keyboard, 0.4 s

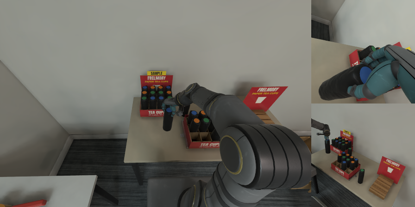R 67 505 432, 0 100 0, -72 0 69, 36, tips 13 14 104, 18 61 105, 3 63 105. Base. Camera 1541, 0 71 70, 100 0 0

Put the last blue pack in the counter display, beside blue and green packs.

> d85 r42 s13 x15
